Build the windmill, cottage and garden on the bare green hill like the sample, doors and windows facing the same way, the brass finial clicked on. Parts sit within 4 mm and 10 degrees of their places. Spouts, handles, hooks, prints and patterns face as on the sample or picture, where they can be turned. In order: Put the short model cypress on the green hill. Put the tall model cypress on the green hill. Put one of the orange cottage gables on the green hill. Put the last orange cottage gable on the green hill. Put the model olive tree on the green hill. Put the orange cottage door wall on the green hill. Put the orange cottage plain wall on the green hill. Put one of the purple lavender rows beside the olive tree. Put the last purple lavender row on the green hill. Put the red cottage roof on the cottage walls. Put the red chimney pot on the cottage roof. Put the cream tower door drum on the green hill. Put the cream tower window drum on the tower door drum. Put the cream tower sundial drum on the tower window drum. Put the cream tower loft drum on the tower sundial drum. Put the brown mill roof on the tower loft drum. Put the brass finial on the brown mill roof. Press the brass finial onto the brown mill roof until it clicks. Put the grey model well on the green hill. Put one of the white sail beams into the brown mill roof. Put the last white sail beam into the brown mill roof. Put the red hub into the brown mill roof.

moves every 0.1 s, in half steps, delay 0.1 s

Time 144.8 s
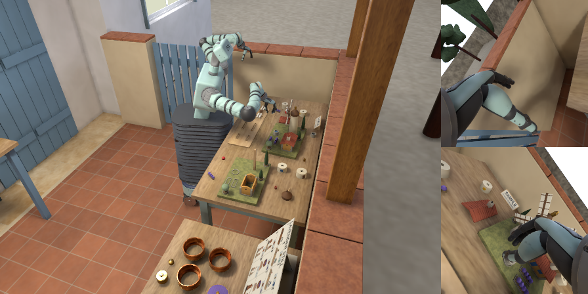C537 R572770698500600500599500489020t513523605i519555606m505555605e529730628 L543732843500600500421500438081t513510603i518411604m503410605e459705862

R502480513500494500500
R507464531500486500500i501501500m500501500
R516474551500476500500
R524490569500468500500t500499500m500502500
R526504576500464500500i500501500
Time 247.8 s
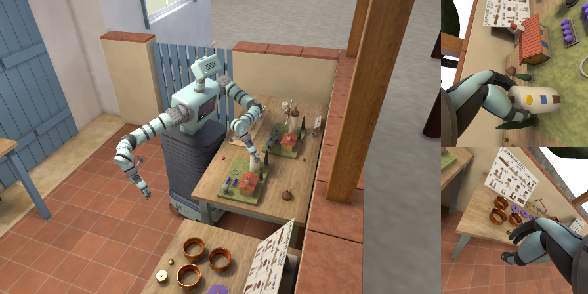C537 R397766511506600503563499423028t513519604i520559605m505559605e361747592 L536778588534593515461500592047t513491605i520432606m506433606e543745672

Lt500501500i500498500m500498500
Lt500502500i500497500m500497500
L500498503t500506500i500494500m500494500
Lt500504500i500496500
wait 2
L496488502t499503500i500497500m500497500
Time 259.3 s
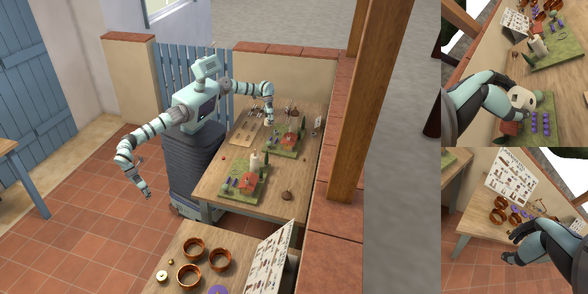C537 R397766511506600503563499423028t513519604i520559605m505559605e361747592 L561758649499600501475499597042t513489605i520434605m505434605e569751737

L462478404499490499500e500478395
L462480404497492500500e490478397
L462482404497492500500e483480399
L460480406497492497500e474478400
L459484405499492499500
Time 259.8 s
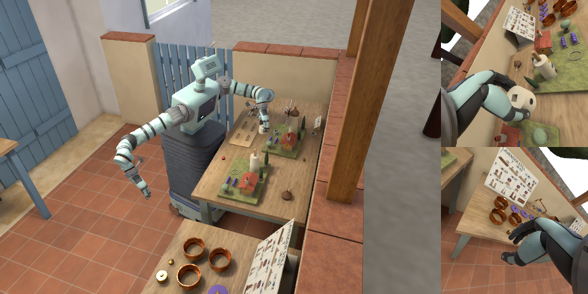C537 R397766511506600503563499423028t513519604i520559605m505559605e361747592 L550754622499600501467498594042t513489605i520434605m505434605e567744708

L459486405499492499500
L460488406497492497500
L463496409496494499500t500479496
L467506417497496500500
L474514439
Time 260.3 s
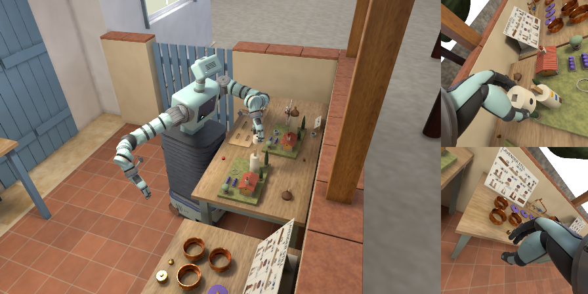C537 R397766510506600503563499423028t513519604i520559605m505559605e361747592 L539752596499600501461498592042t513489605i520434605m505434605e556738684

L484518461
L493510483
L499500499
hold
hold
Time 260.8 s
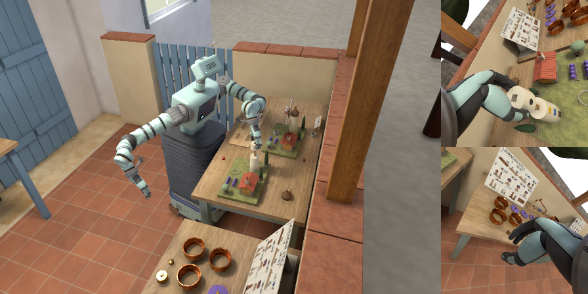C537 R397766511506600503563499423028t513519604i520559605m505559605e361747592 L536756588499600501461499592042t512489605i520434605m505434605e549738676

hold
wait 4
L502498504501498499500
L502502504
L500506503
L499506501
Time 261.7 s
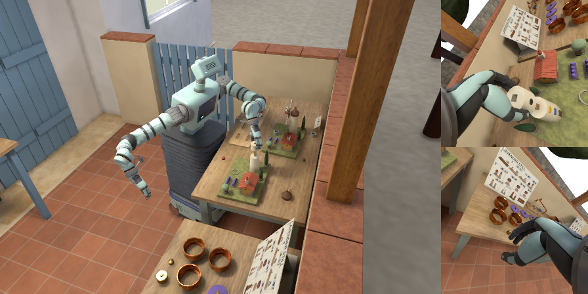C537 R397766511506600503563499423028t513519604i520559605m505559605e361747592 L537757588500600501460499592042t512489605i520434605m505434605e549738676

L499506504
L499508504
L499514504
L499520504
L500524503
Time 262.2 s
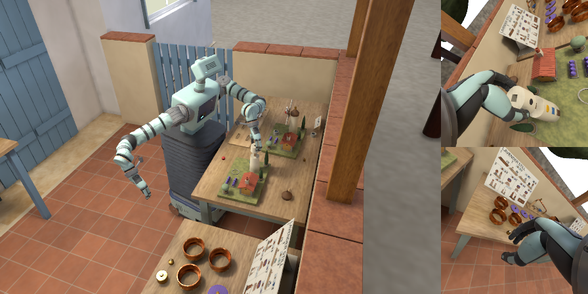C537 R397766511506600503563499423028t513519604i520559605m505559605e361747592 L536761588500600501460499592042t512489605i520434605m505434605e550740677

L499524501
L499522501
L499520504t502478496m500510498
L499516504
L500510503
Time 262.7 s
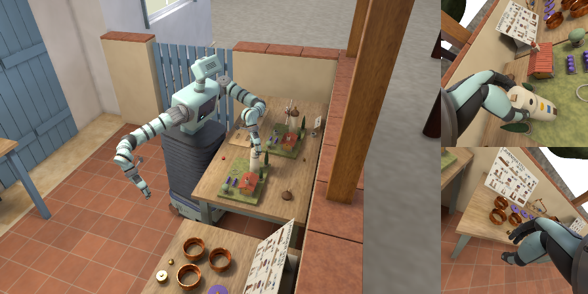C537 R397766511506600503563499423028t513519604i520559605m505559605e361747592 L536768588500600501460499592042t512489605i520434605m505434605e549745678

L500504503
hold
hold
Lt501484497i499508499m500508498
Lt500494500i500503500m500503500
Lt500501500i500499500m500499500
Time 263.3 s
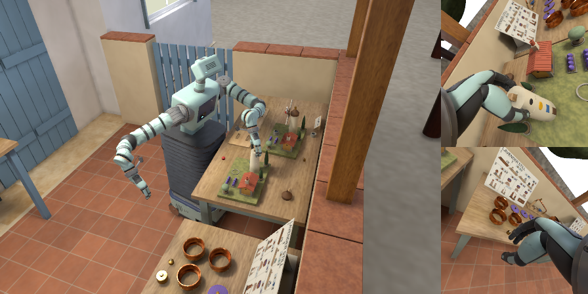C537 R397766511506600503563499423028t513519604i520559605m505559605e361747592 L537769588500600501460499592043t512489605i520434605m505434605e549746678

Lt500501500i500499500
Lt500501500i500498500m500498500
Lt500502500i500497500m500497500
Lt500505500i500494500m500494500
hold
Lt501503500
Lt501500500
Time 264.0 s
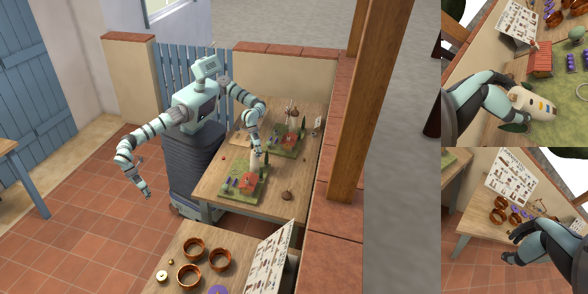C537 R397766511506600503563499423028t513519604i520559605m505559605e361747592 L537769588500600501460499592055t512495605i520428605m505428606e549746678

L499494504t500502500i500497500m500496500
L499482504i500497500
L500464503
L499444501
L499424501t500501500i500499500
L500408503
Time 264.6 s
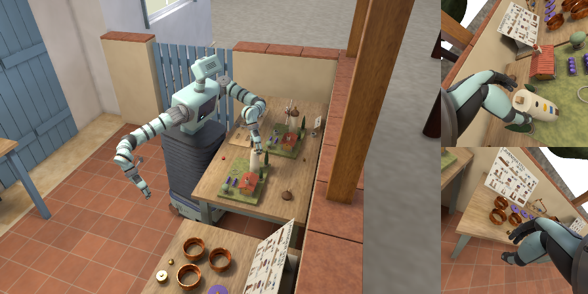C537 R397766511506600503563499423028t513519604i520559605m505559605e361747592 L537762588500600501460499592061t512497605i520424605m505423606e549742677

L499398504
L499394504
L499394504
L497394503
L497394503
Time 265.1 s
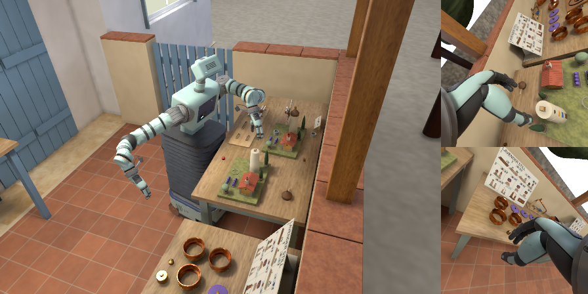C537 R397766511506600503563499423028t513519604i520559605m505559605e361747592 L537735588500600501460499592062t512498605i520423605m505423606e547724674

L499398504
L499406504
L499424504
L499448504
L499472504
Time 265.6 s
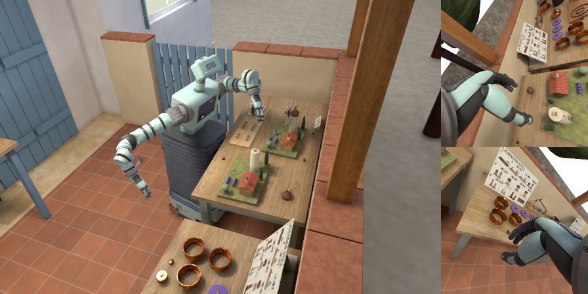C537 R397766511506600503563499423028t513519604i520559605m505559605e361747592 L536709588499600501460498592062t512498605i520423605m505423606e537705671

hold
L502498504
hold
hold
hold
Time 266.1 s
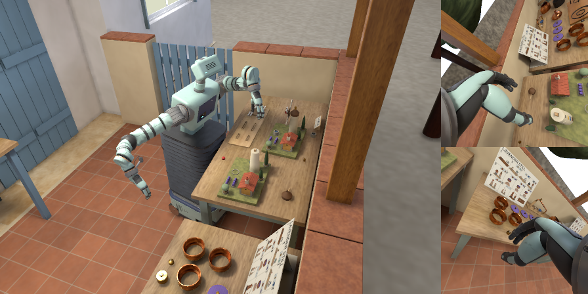C537 R397766511506600503563499423028t513519604i520559605m505559605e361747592 L537706588500600501460499592062t512498605i520423605m505423606e536703671

hold
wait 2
R500500503 L500504506
R501514501e503508497 L502518504e505526491
R501530501501500501500e504518498 L503534503e512544487
R501542501e506532500 L504548498501500501500e516552488
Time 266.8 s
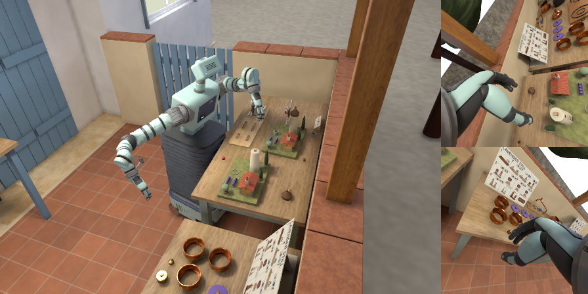C537 R397769511506600503563499423028t513519604i520559605m505559605e361748593 L537710588500600501460499592062t512498605i520423605m505423606e537705671

R503550500e507542501 L504554498e521556489
R501546501e507544501 L500546503e522554490
R499540504e508542500 L498538506e519550490
R498540506500500500500e508542500 L496538507e519548490
R499536504e510540498 L498536506e518542492
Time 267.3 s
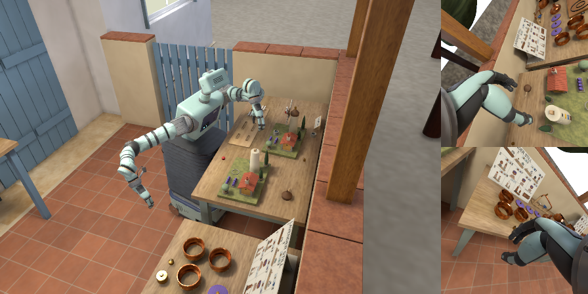C537 R398783510505600504563500423028t513519604i520559605m505559605e363758593 L538725587499600502459498591062t512498605i520423605m505423606e543721668

R499534501e510538498 L499534504e517538493
R497530503e510534498 L496530504e514532494
R497526503e510534501 L495524506e514528496
R499522504499500499500e511532499 L495518509e511524497
R498508506 L493502507499500499500e501508499
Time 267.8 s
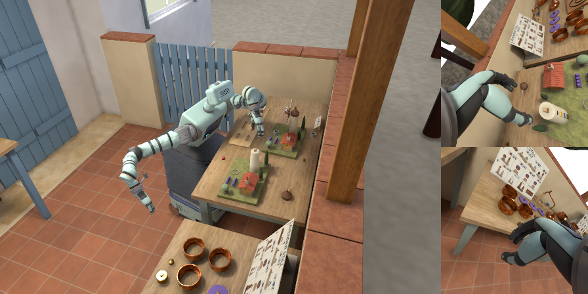C537 R398793510505600504563500423028t513519604i520559605m505559605e365769594 L537734588499600502460498591062t512498605i520423605m505423606e549731667

R496496504499500499500 L493492507e499496504
hold
hold
hold
hold
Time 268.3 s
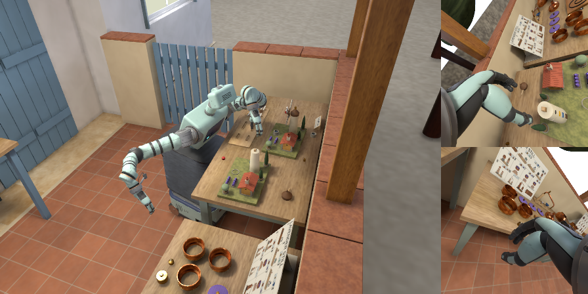C537 R397793511506600503563499423028t513519604i520559605m505559605e365771595 L536734589500600501460499591062t512498605i520423605m505423606e549730668

R503476503t500497500i500503500m500503500 L505480515
R500452503 L506462535
R499440504t500495500i500505500m500505500 L509464565
R499438504t500497500i500502500m500502500 L515474588
R500438503t500495500i500505500m500505500 L521484599500500500500
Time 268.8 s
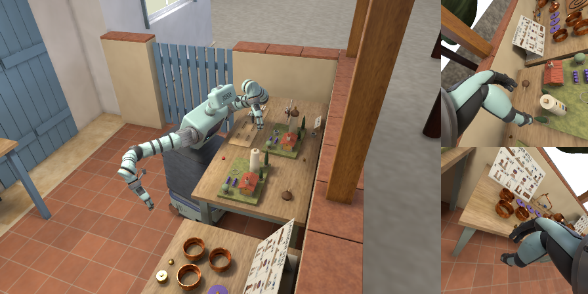C537 R397784511506600503563499423035t513516604i520563605m505563605e366766593 L538728598500600501460499591062t512498605i520423605m505423606e552727673

R501438501t500498500i500502500m500502500e514482478 L522494602
R500438503t500494500i500506500m500506500e517490475 L519500602
R500438503t500498500i500502500m500502500e518488473 L517502604
R499438501t500493500i500506500m500506500e520484472 L519502605
R499438501t500498500i500502500m500502500e521482473 L519504605
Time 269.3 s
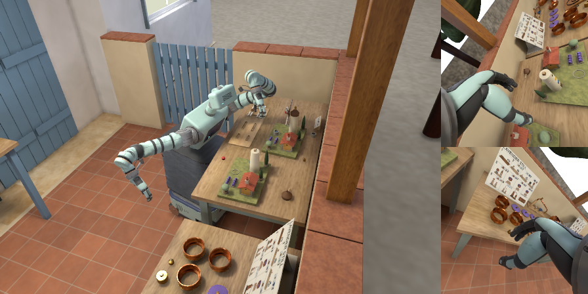C537 R397767511506600503563499423045t513511604i520568605m506568605e369761589 L544727626500600500459500591062t512498605i520423605m505423606e567726696

R500440503t500493500i500506500m500506500e524480473 L519506605
R500438503t500498500i500502500m500502500e527480473 L520506604
R501438501t500493500i500507500m500507500e528476474 L520506604
R500438503t500498500i500502500m500502500e531472471 L520506604
R497438503t500493500i500507500m500507500e535470472 L520506604
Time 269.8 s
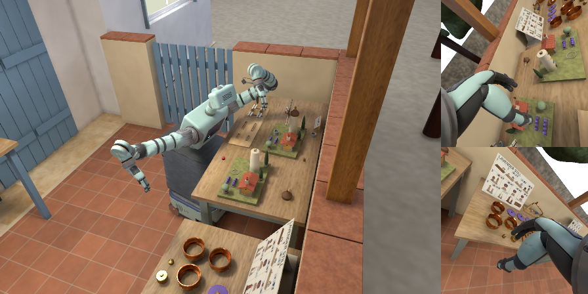C537 R397750510506600503563499423059t512504605i520575606m506575605e375754582 L550730654500600500459500591062t512498605i520423605m505423606e574729722

R499438501t500497500i500502500m500502500e538468475 L519506602
R500444503t500493500i500506500m500506500e537466477 L519508599
R500454503t500496500 L517506593
R500472503 L513504573
L507502552
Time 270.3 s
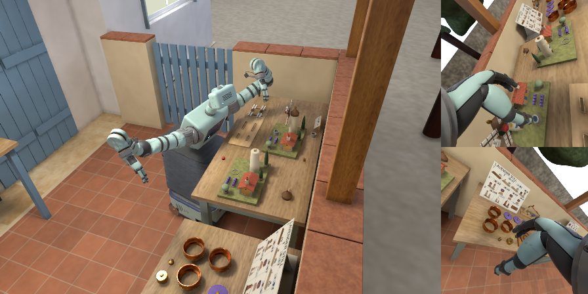C537 R397736511506600503563499423073t512496605i520582606m506582605e384745576 L556732680500600500459500591062t512498605i520423605m505423606e570736750

L503500527
hold
L501498501
hold
R500496503
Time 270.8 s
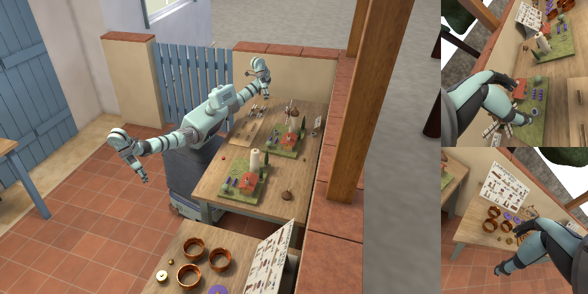C537 R397736510506600503563499423074t512496605i520583606m506582605e385744575 L557733685500600501460499591062t512498605i520423605m505423606e567738757

R500498503
R504500501501500499500
R508504500
R514510496504502498500
R519516493504504498500e506516487
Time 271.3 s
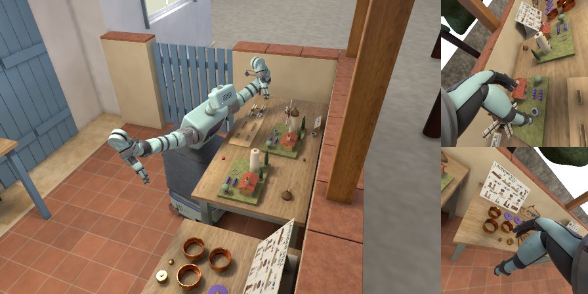C537 R399738510506600504563499422074t512496605i520583606m506582605e385745575 L556733685500600501460499591062t512498605i520423605m505423606e567738757

R525518493505504497500e510522482
R532522491505504497500e510522482
R541524491507504498500e512522484
R549526490508502497500e516522482
R556526491508502497500e519522479
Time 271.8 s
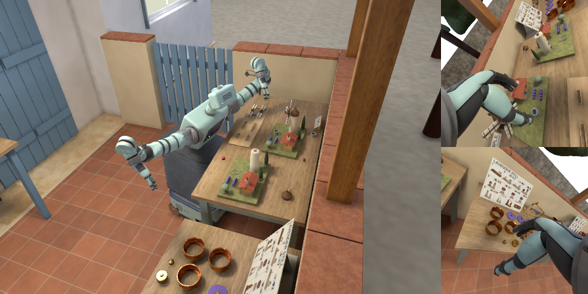C537 R408745507509599510560503420074t512496605i520583606m506582605e387751572 L556733685500600501460499591062t512498605i520423605m505423606e567738757

R566526492508502497500e521524479
R575524494507502498500e526524477
R582522498507502498500e528522477 L499498504
R591520500507502498500e533522478
R597516506504502498500e534516477
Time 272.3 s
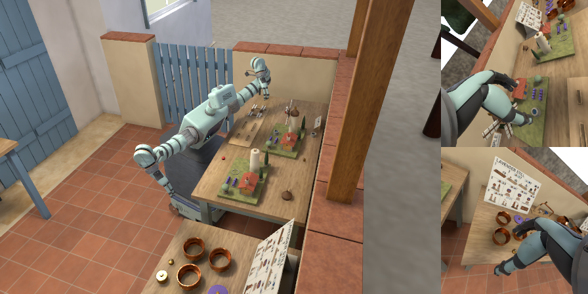C537 R429753504511598518559508420074t512496605i520583606m506582605e393757566 L556733685500600501460499591062t512498605i520423605m505423606e567738757

R600512511504500498500e536512478
R603506517e538506478
R605502524e541504478
R605498529499502499500e537498482
R601494534e539492484 Le503502497
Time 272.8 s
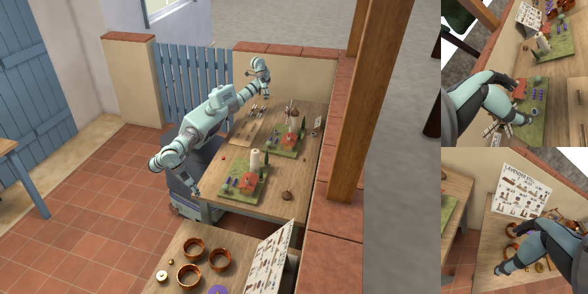C537 R458757508511597520558511419074t512496605i520583606m506582605e403760559 L556733685500600501460499591062t512498605i520423605m505423606e567738758

R596490540499502499500e540490485
R589492542496504499500e535490488
R581488545494504498500e528482493
R572488548496504496500e527480494
R565490547496504496500e527482494
